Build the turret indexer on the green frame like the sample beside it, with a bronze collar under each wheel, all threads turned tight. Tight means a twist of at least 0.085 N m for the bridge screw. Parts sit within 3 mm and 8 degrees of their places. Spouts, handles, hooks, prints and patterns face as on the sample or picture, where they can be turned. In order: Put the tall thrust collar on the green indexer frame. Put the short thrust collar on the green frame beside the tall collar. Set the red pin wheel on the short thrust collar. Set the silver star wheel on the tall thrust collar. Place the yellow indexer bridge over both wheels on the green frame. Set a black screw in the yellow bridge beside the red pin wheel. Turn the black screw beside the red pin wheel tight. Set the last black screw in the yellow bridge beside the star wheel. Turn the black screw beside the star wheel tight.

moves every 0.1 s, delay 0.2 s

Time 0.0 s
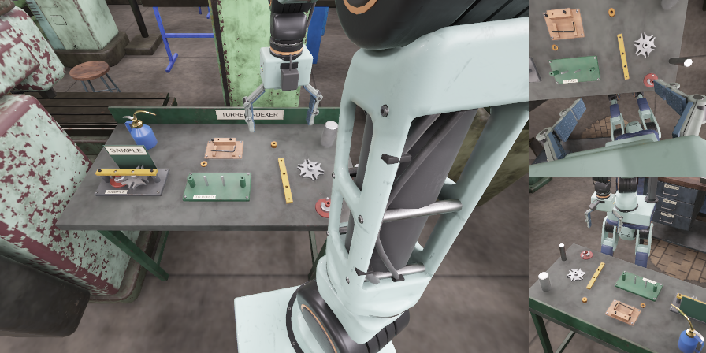C551 R511595369501600500598500518138e522500285

hold
B500502500
B502507500
B504514500
B505521500
B507526500
B508530500
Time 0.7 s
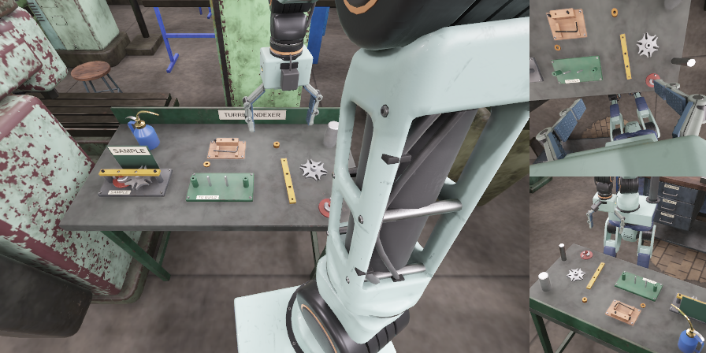C551 R511595369500600500598500518138e521500285

B508533499
B508534499
B509533500
B508530500
B507527500
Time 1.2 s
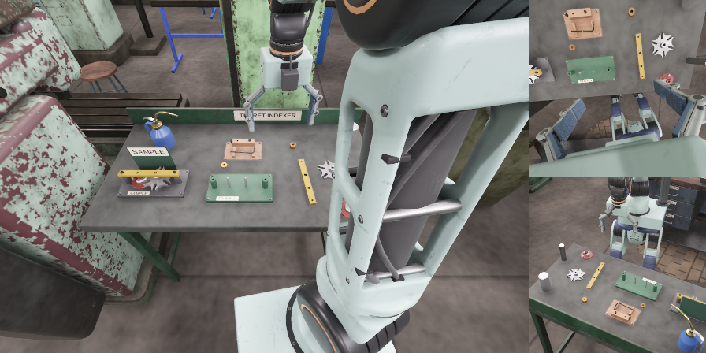C551 R511595369501600500598500518138e522500286

B506523500
B504518500
B502510500
hold
hold
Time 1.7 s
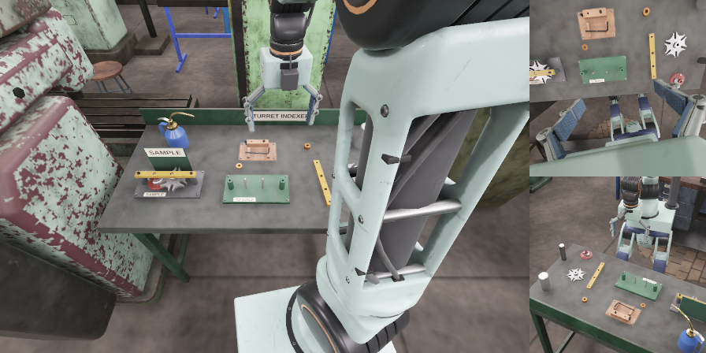C551 R511595369501600500598499518138e522500285

hold
hold
hold
hold
R504506506500500500460
R508513513500500500460
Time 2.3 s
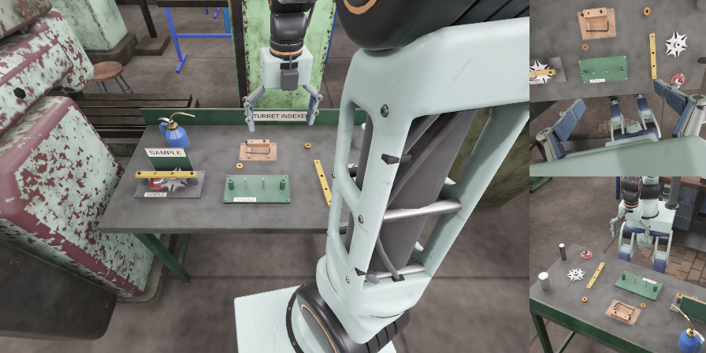C551 R511595369500600500598500518138e521500285

R514523523500500500460
R519531531500500500460
R523537537500500500460
R526540541501500500460
R526541543501500500460
